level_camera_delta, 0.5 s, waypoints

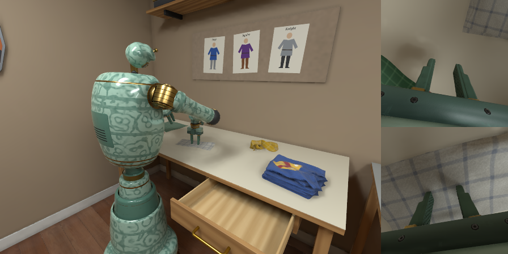R 31 506 1273, 1 100 0, 90 -1 -43, 41. L -149 379 1427, 34 93 15, -36 28 -89, 34. Base. Camera 1320, 0 29 96, 100 1 0

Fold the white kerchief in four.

R500504500500500500488 L500500500501499500500 B500500500
